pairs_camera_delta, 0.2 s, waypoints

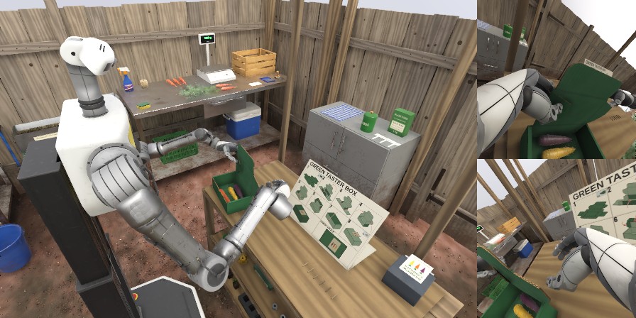R 142 126 1216, -49 -4 87, 84 -31 45, 48, tips 13 19 134, 25 83 135, 7 82 135, -12 83 131. L -6 14 1362, 39 84 -39, -90 25 -35, 1, tips 19 -48 129, 25 -65 134, 6 -65 133, -11 -64 131. Base. Camera 1822, 0 -82 -57

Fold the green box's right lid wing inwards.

R: position x=-36 y=-2 z=+2 rotation rx=+0.2 ry=-0.4 rz=-0.3 grip=+1 thumb thumb_x=+0 thumb_y=-1 thumb_z=+0 index index_x=+0 index_y=+0 index_z=+0 middle middle_x=+0 middle_y=+0 middle_z=+0 | L: position x=+0 y=+7 z=+1 rotation rx=-0.1 ry=-0.1 rz=+0.7 grip=-1 thumb thumb_x=+0 thumb_y=-23 thumb_z=-12 index index_x=-3 index_y=+18 index_z=-8 middle middle_x=-1 middle_y=+7 middle_z=-3 ring ring_x=+0 ring_y=+6 ring_z=-2 | base forward=-1 left=+0 turn_left=-0.1
